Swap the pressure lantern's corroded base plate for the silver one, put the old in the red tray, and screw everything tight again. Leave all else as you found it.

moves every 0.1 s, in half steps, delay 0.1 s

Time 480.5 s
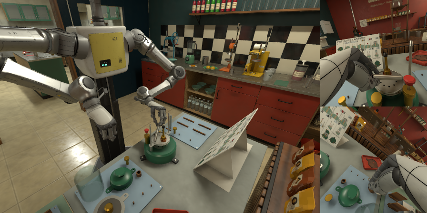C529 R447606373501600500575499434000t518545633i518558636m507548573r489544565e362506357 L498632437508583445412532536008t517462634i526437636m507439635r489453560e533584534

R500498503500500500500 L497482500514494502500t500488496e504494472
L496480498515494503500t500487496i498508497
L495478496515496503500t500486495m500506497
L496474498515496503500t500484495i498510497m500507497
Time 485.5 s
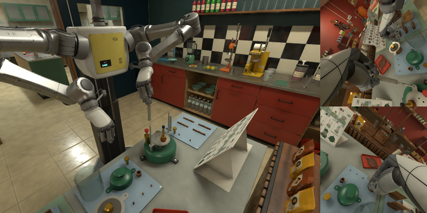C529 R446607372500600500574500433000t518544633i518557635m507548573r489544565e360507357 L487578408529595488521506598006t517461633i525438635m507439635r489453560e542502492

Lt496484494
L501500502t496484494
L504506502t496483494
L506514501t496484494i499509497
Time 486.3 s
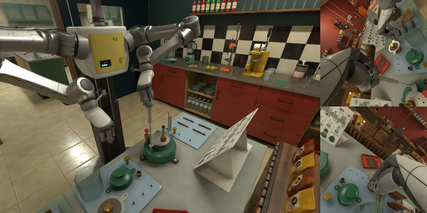C529 R446607372500600500574500433000t518545633i518558635m507548573r489544565e360507357 L487582407529595488521506598006t517461633i526439635m507439635r489453560e543505492

Lt496484494
Lt495484494
Lt495484494
Lt495484494
Lt495484494
Lt495484494
L501498504t495484494
Lt495484494
Lt495484494
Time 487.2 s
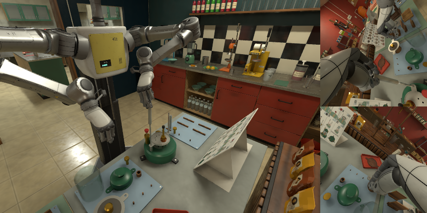C529 R446607372500600500574500433000t518545633i518558635m507548573r489544565e360507357 L487583407529595488521506598006t517461633i526439635m507439635r489453560e543507492

Lt495484494
Rt500503499 Lt495484494
Lt495484494
L500500503t495484494
L501500502t495484494
L501500502t495484494
L501502502t495484494
L500504503t495484494
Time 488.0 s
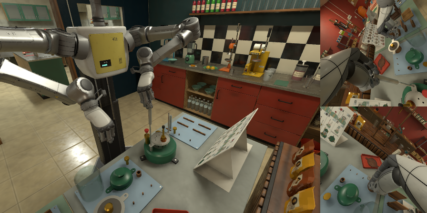C529 R446607372500600500574500433000t518545633i518558635m507548573r489544565e360507357 L488583407529595488521506598006t517461633i526439635m507439635r489453560e543507492

L498506504t495484494
L501508504t495484494
L501508504t495484494
L500508503t495484494
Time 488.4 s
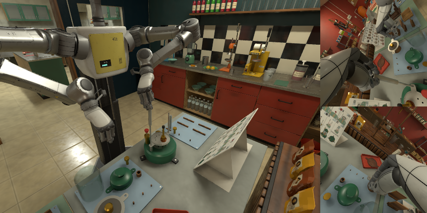C529 R446607372500600500574500433000t518545633i518558635m507548573r489544565e360507357 L488585407529595488521506598006t517461633i526439635m507439635r489453560e543509492

L500510503t495484494
L500508503t495484494
Ri500498499 Lt495484494e498500497
L499500506t495484494
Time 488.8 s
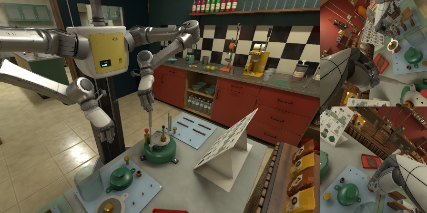C529 R446607372500600500574500433000t518545633i518558635m507548573r489544565e360507357 L488588406529595488521506598006t517461633i526439635m507439635r489453560e543511491

Lt495484494
Lt495484494
L498502504t495484494
L496512505t495484494
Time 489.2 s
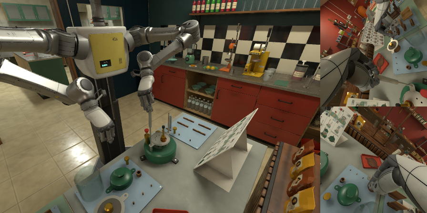C529 R446606372500600500574500433000t518545633i518558635m507548573r489544565e360507357 L488588407529595488521506598006t517461633i526439635m507439635r489453560e543511491

L496526508t495484494
L498542507t495484494m500507497
L498554504t495484494e500546493
Re504502499 L500562503t494484494e498552494
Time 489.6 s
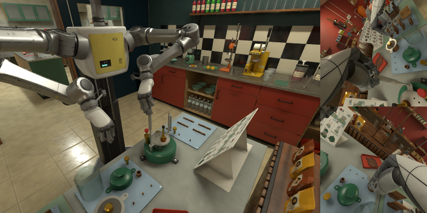C529 R446606372500600500574500433000t518545633i518558635m507548573r489544565e360507357 L487594407529595488521506598006t517461633i526439635m507439635r489453560e543517491

L501566504t494484494e496556495
Re506498498 L499568506t494484494e499558498
L501560504t494484494
L501554504t494484494
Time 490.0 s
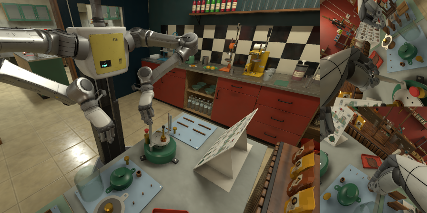C529 R446607372500600500574500433000t518545633i518558635m507548573r489544565e360507357 L487608407529595488521506598006t517461633i526439635m507439635r489453560e543528490

L498544504t494484494
L500530503t494484494
L500516503t494484494
Ri501497499 Lt494484494i497509496
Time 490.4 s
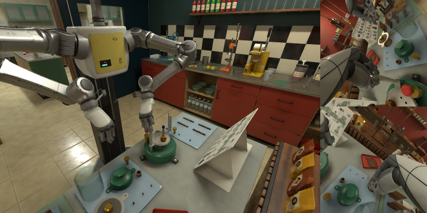C529 R446607372500600500574500433000t518545633i518558635m507548573r489544565e360507357 L487619407529595488521506598006t517461633i526439635m507439635r489453560e542538490

Lt494484494
Lt494484494
Lt494484494
Rt500500501i499502501m500500501 Lt494484494
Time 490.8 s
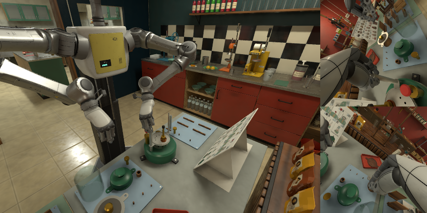C529 R446607372500600500574500433000t518545633i519558635m507548573r489544565e360507357 L487619407529595488521506598006t517461633i525438635m507439635r489453560e542538491

Rt496481504i498526503m500501511r500499506 Lt494484494
Rt492449500i500561495m498521537r498507532 Lt494484494
Rt489427487i505575481m497562546r496544554 Lt494484494
Rt492439482i505558477m499588527r498586542 Lt494484494
Rt496461480i506529481m502569505r501586514 Lt494484494
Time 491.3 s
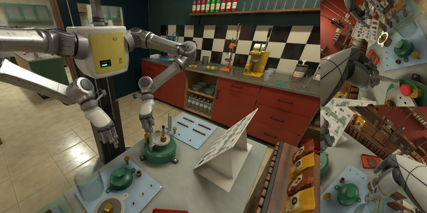C529 R446607372500600500574500433075t510499635i518614633m505567611r488551598e360507357 L487619407529595488521506598006t517461633i525438635m507439635r489453560e542538491

Ri504509491 Lt494484494
Ri503503495m502514494r502519491 Lt494484494
Rt500496496m500508496r501510493 Lt494484494
Rt500498498 Lt494484494
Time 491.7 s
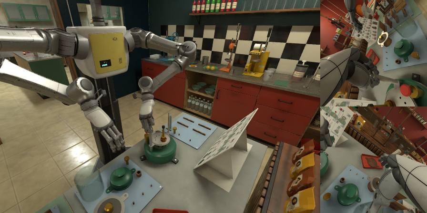C529 R446607372500600500574500433104t506462617i525642614m507637615r488636613e360507357 L487619407529595488521506598006t517461633i525438635m507439635r489453560e542538491

Rt500499498i500500499 Lt494484494
Ri500497502m500499501r500501500 Lt494486495i499509497m499506498
R489506499t500501501i500493506m500495505r500496504 Lt497494498i499504499m500503499
R473516491t501506504i500491509m500492508r500492508 Lt500501500i499500500m501500500
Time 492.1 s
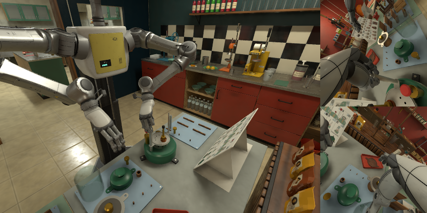C529 R446607372500600500574500433104t506461615i525642612m506642613r489643608e360507357 L487619407529595488521506598006t517461633i526438635m507439635r489453560e542538491

R452530484501500502500t501508508i500489510m500490509r500490510 Li499499500m500499500
R435544474502500503500t501511509m500489509r500489510
R422554467502500503500t501510507i500494504m500494504r500495504e432522517 Lt500501500i500499500m500499500
R412560464504500505500t501505503i500496503m500495503r500495504e439518519 L500496503i500498500m500498500
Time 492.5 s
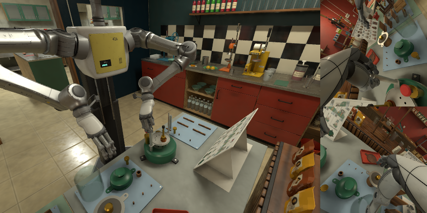C529 R436613368499600501574502433104t506469622i525631623m506631623r489633619e352509359 L487619407529595488521506598010t516463634i525437635m507438636r489453560e542538491

R425566472m500498502 L500480503t499506500i500494499m500493499r500501502
R455568484501500502500 L501458504t498510500i500490499m500488499r500502505
R480558493t500501500 L504430505i500492500m500490500r500501506e508434497
R494544499t499499500i500498501m500499500 L505404509501498502500t499504500m500495500r500501506
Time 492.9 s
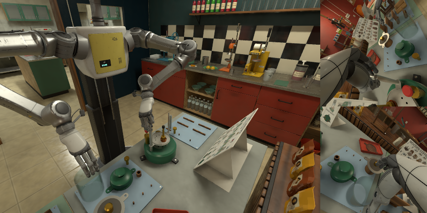C529 R421628362496600503575505434104t507476627i525627626m506627627r489628622e343515361 L487615408529595488521506598021t516468634i525431635m507431635r489454562e542535491

R500522503t500499500i500499500m501500500 L520424545502482506500r500501505
R501506504i500500499 L542468591501462512500r500502504e534488570
Ri500501500 L557500620501450514500r500501503e537514590
Ri500501500 L561512628504448515500r500501502
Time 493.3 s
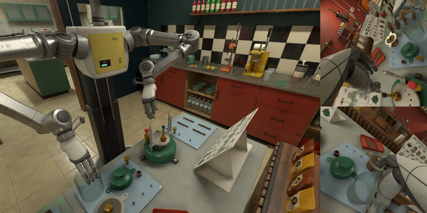C529 R420635361496600503575505434104t507475626i525625626m507627627r489628623e344519360 L492601417526596492507507600030t515472634i525426635m507426635r489456569e547524499

Rm499500500 L562522626504448515500
L560532623501448514500e520532614
L557544620500450513500
L555554617500450513500
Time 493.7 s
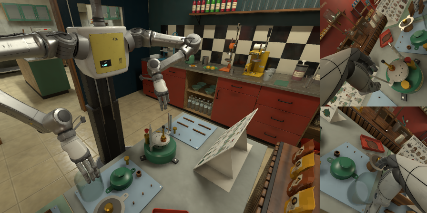C529 R421634361496600503574505433104t507475626i525626626m506627627r489628623e344519361 L504605444515599500468505595030t515472634i525426635m507426635r489457571e554530524

L554562615498452514500e494538626
L555566614497454512500e486526622
L545570594496462508500e482526595
L531576567496472505500e483532563
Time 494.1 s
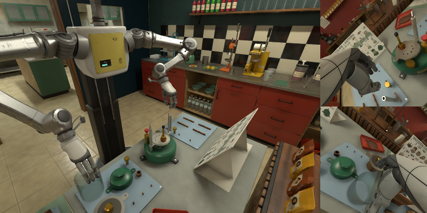C529 R420634361496600503574505433104t507475626i525626626m506627627r489628623e344519361 L516618469504600502436501577030t515472634i525426635m507426635r489457571e552538552

L517566538498484504500e486532528
L505550514
L500528503
L497510502
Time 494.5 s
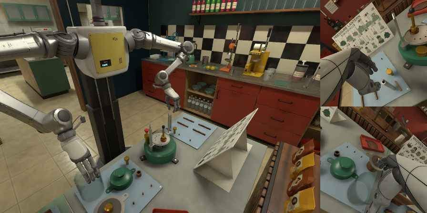C529 R421634361496600503574505433104t507475626i525626626m506627627r489628623e344519360 L521632478500600500426500567030t515472634i525426635m507426635r489457571e549545561

hold
hold
R497516502
R497536502502502499500
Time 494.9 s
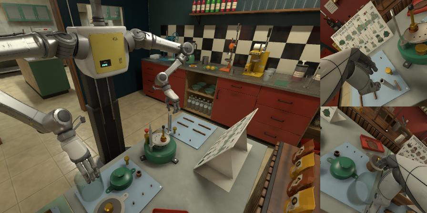C529 R420634361496600503574505433104t507475626i525626626m506627627r489628623e344519360 L520634478500600500426500567030t515472634i525426635m507426635r489457571e549546561

R497540502
R498536501
R498532501
R500526503e516520495
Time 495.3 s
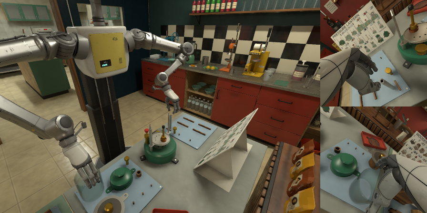C529 R420643361497600504574505433104t507475626i525626626m506627627r489628623e346526360 L520634478500600500426500567030t515472634i525426635m507426635r489457571e549546560

R500514503
hold
hold
hold
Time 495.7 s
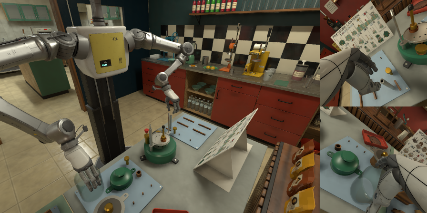C529 R420647362497600504574505433104t507475626i525626626m506627627r489628623e348529359 L520634478500600500426500567030t515472634i525426635m507426635r489457571e549546560

L492512503
L487524503
L490532503
L497536502
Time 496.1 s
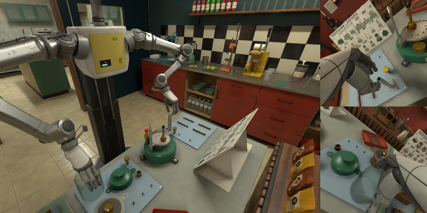C529 R420647361497600504574505433104t507475626i525626626m506627627r489628623e348529359 L519637479500600500426500567030t515472634i525426635m507426635r489457571e549549560

L500534503
L500526503e497512487
L498514501e501504492
L498504501
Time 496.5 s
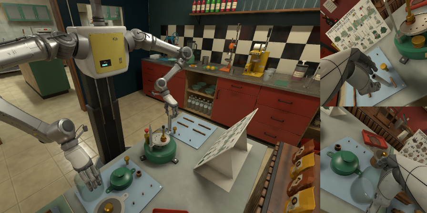C529 R420647361497600504574505433104t507475626i525626626m506627627r489628623e348529359 L519644479501600500426500567030t515472634i525426635m507426635r489457571e547553559

hold
L500498503
Li500501500m500501500
Lt501496500i500504500m500504500
hold
Li500504500m500504500
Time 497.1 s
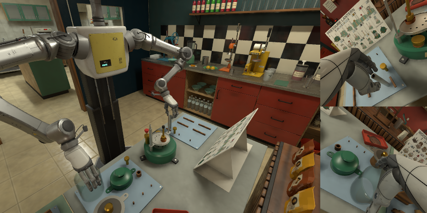C529 R420647361497600504574505433104t507475626i525626626m506627627r489628623e348529359 L519644479500600500426500567028t515472634i525428635m507427635r489457571e547554559

Lt500497500i500504500m500504500
Li500504500m500504500
Lt500497500i500504500m500504500
Lt500497500i500504500m500504500
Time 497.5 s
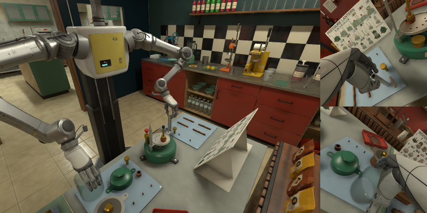C529 R420647361497600504574505433104t507475626i525626626m506627627r489628623e348529359 L519644479500600500426500567018t516467634i525433635m507433635r489457571e547554559

Li500504500m500504500
Lt500497500i500505500m500504500
Lt500497500i500505500m500505500
Lt500499500i500505500m500505500
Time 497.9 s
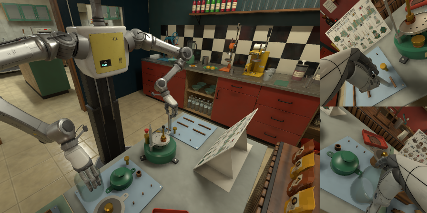C529 R420647361497600504574505433104t507475626i525626626m506627627r489628623e348529359 L519644479500600500426500567011t516465634i525438635m507437635r489457571e547554559

Lt500498499i500501499m500501499
Lt501489497i499504498m500503498r500500498
Lt502481494i498506497m499506496r500500497
Lt502480493i498508497m499508496r500500497
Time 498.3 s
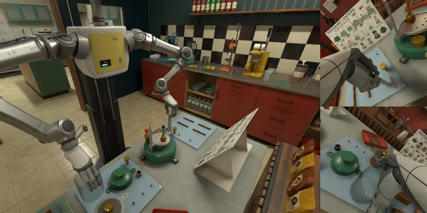C529 R420647361497600504574505433104t507475626i525626626m506627627r489628623e348529359 L519644479500600500426500567008t516464634i526440635m507439635r489457571e547554559

Lt502482494i498509497m499509496r500500497
Lt501483494i498510496r500500497e487520520
Lt501484494m500509496r500500497e471544545
Lt501483494r500499497e463552551
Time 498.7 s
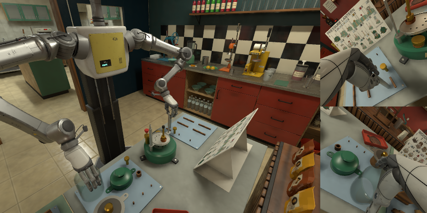C529 R420647361497600504574505433104t507475626i525626626m506627627r489628623e348529359 L519644478500600500426500567005t517461633i525440635m506439635r489457567e546555561

Lt501483494r500499497e458554547
Lt501483494r500499497e454556545
Lt501483494r500499497e452556542
Lt501483494e448558537
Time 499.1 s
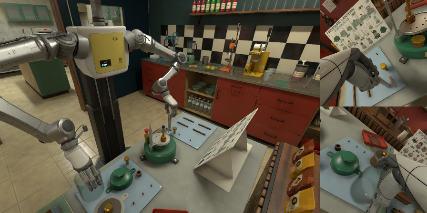C529 R420647362497600504574505433104t507475626i525626626m506627627r489628623e348529359 L519644479500600501426500567006t517462634i525440635m507439635r489456563e538567572

Lt501483494r500499498e443560534
Lt501483494r500498499e438560530
Lt500483494e434560526
L498490501t500483494e446548519
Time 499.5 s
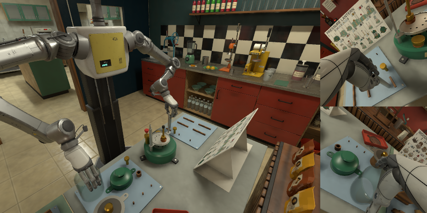C529 R420647361497600504574505433104t507475626i525626626m506627627r489628623e348529359 L519644479500600501426499567006t517462634i525440635m507439635r489454560e525579580

L498472501t500483494e476520506
L499448498t500483494e509494495
L498424494t500483494e526482485
L497412482t500483494e533484467
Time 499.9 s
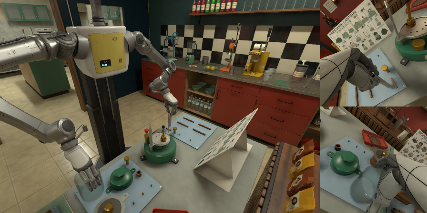C529 R420647361497600504574505433104t507475626i525626626m506627627r489628623e348529359 L519638478500600500426500567006t517462634i525440635m507439635r489453560e520584582

L495410464t500483494e538494441
L491412449t500483494e539502417
L489412443t500483494e530512404
L490412442t500483494e481564393
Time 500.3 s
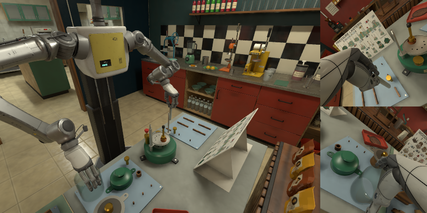C529 R420647362497600504574505433104t507475626i525626626m506627627r489628623e348529359 L518619471501600500426501567006t517462634i525440635m507439635r489453560e527583572

L490412445t500483494e449590378
L488414449t500483494e465558370
L488414446502500499500t500483494i499509497e516496374
L492416441t499483494e578422392
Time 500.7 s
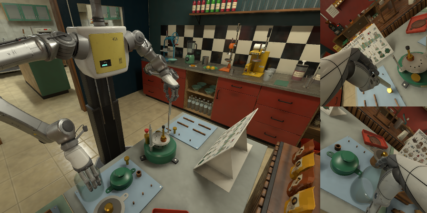C529 R420647361497600504574505433104t507475626i525626626m506627627r489628623e348529359 L516600458500600500426500567006t517462634i525440635m507439635r489453560e522596547

L495414441t499483494i498509497e608366411
L493412448t499483494e600348423
L491410452t499483494e572358427
L489422453t499483494e547382436
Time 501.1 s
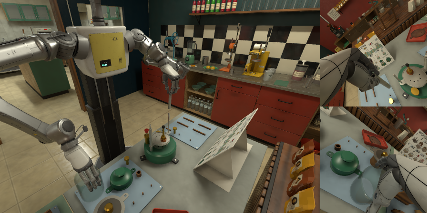C529 R420647361497600504574505433104t507475626i525626626m506627627r489628623e348529359 L514582445501600501426500567005t517462634i526441635m507439635r489453560e541572526

L490452457t499483494e526416455
L494486469t499483494e516446478
L500514487t499483494e511466501
L503524500t499483494e510478513
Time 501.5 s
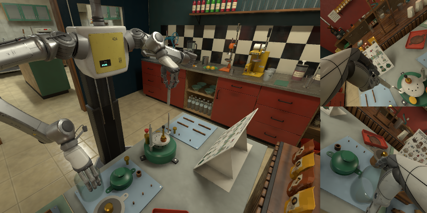C529 R420647361497600504574505433104t507475626i525626626m506627627r489628623e348528359 L512572435501600501426500567005t517462634i525441635m507439635r489453560e548551516

Lt499483494
L499502506t499483494
Lt499483494
Lt499483494
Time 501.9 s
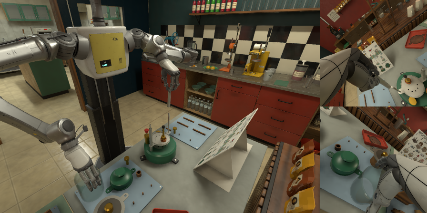C529 R420647362497600504574505433104t507475626i525626626m506627627r489628623e348529359 L512575435501600501426500567005t517462634i525441635m507439635r489453560e549549517

Lt499483494
Lt499483494
L501510504496500498500t499483494e502496509
R500498503 L499522506495500496500t499483494e507486515
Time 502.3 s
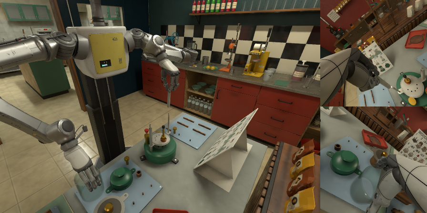C529 R420647361497600504574505433104t507475626i525626626m506627627r489628623e348529359 L512575435500600501426500567005t517462634i525441635m507439635r489453560e549550517

L499526506493500498500t499483494e504496515
L499526506493500498500t498483494
L498522504t498483494
L500516503t498483494
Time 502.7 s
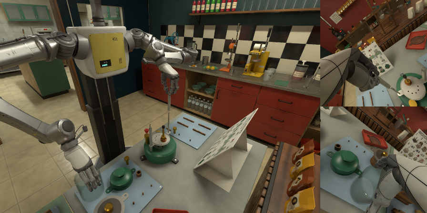C529 R420647361497600504574505433104t507475626i525626626m506627627r489628623e348529359 L512581435503600496426505567005t517462634i525441635m507439635r489453560e549550520

L500508503t498483494
Lt498483494
Lt498483494
Lt498483494
Lt498483494
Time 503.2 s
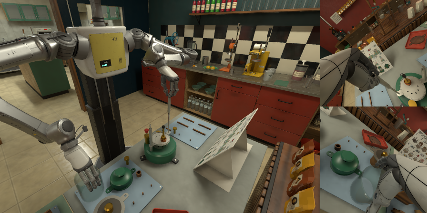C529 R420647361497600504574505433104t507475626i525626626m506627627r489628623e348529359 L512583435503600496426505567005t517462634i525441635m507439635r489453560e549551521

Lt498484494
L500500503t498484494
L500502503t498484494
L500502503t498483494
L500504503t498484494
L500506503t498484494
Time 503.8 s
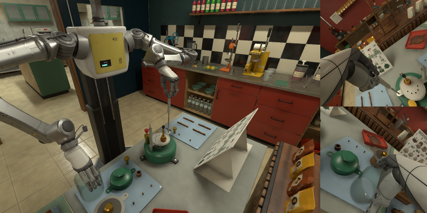C529 R420647361497600504574505433104t507475626i525626626m506627627r489628623e348529359 L512584435503600496426505567005t517462633i525441635m507439635r489453560e549552521

L500508503t498484494
L498510504t498484494
L499510506t498484494
L501510504t498484494
